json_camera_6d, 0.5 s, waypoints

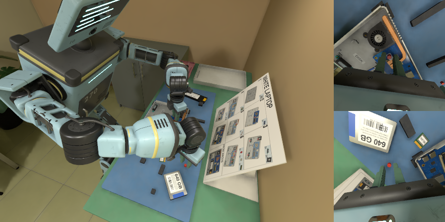R 79 212 647, -1 71 71, -73 -49 48, 23. L 47 30 828, 0 71 71, 43 64 -64, 20. Base. Camera 646, 1 -71 -71
{"right": {"position": [0.079, 0.212, 0.647], "rotation": [-0.687, 0.510, -0.518, -0.727, -0.487, 0.484], "gripper": 0.023}, "left": {"position": [0.047, 0.030, 0.828], "rotation": [0.902, -0.305, 0.307, 0.432, 0.636, -0.639], "gripper": 0.020}, "base": [0.000, 0.000, 0.000]}

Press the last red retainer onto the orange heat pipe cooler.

{"right": {"position": [0.079, 0.223, 0.658], "rotation": [-0.687, 0.511, -0.517, -0.727, -0.486, 0.485], "gripper": 0.023}, "left": {"position": [0.048, 0.014, 0.813], "rotation": [0.902, -0.304, 0.308, 0.433, 0.637, -0.638], "gripper": 0.017}, "base": [0.000, 0.000, 0.000]}
